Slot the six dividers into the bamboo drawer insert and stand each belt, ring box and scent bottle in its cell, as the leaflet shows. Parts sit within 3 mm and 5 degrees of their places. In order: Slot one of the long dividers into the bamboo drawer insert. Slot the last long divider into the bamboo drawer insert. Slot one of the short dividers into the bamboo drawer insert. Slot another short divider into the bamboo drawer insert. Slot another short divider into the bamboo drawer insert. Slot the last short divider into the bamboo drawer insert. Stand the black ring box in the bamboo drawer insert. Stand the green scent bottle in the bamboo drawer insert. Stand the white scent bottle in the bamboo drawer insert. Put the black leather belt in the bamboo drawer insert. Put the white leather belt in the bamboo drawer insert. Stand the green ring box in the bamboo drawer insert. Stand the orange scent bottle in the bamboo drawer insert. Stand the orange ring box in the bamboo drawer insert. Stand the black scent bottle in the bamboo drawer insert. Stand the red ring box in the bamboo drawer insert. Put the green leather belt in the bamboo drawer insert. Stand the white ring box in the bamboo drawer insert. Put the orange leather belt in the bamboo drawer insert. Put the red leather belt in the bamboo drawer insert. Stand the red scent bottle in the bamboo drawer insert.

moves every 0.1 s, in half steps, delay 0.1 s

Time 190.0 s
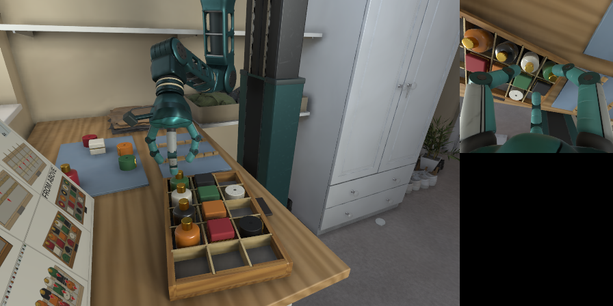C525 R466572394500600499484501599062t500461652i534520652m466520652e496534466

R424512571503504501500
R423514573503506501500
R423516573501506502500
R425514573501508502500
R425514573503510501500
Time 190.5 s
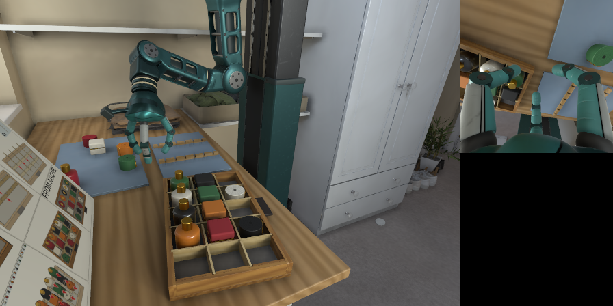C525 R448575412500600499489501599062t500461652i534520652m466520652e501534463

R425514573503510501500
R426514574503510501500
R429512572503508501500
R437512566503506501500
R446510557503504501500
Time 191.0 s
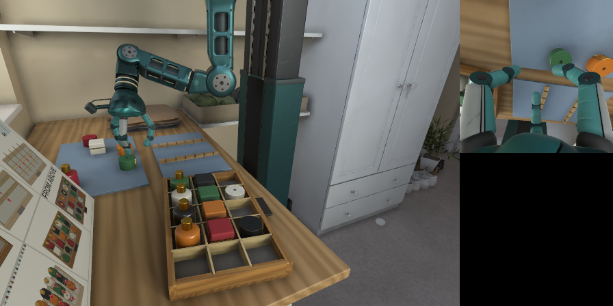C525 R428579432500600499497501600062t500461652i534520652m466520652e492535456

R458508544
R469504532
R484502517
R494500505
R500500500
